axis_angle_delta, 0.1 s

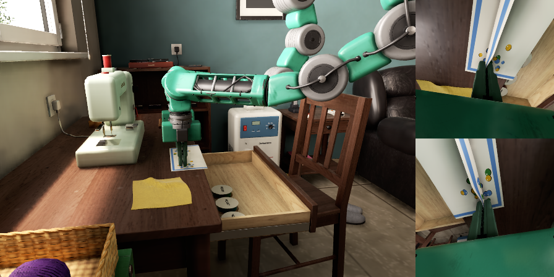R 415 -209 107, 0 -1 -100, 100 0 0, 2. L 413 -33 106, 0 0 -100, -100 0 0, 2. Base. Camera 451 789 436, -13 -95 -28, -99 14 -2

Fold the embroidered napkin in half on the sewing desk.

right position: -0.2 0.0 -0.1; rotation: 0.43 0.90 -0.04 0.1; gripper: 0.0
left position: -0.2 0.0 0.0; gripper: 0.0
base: 0.0 0.0 0.0
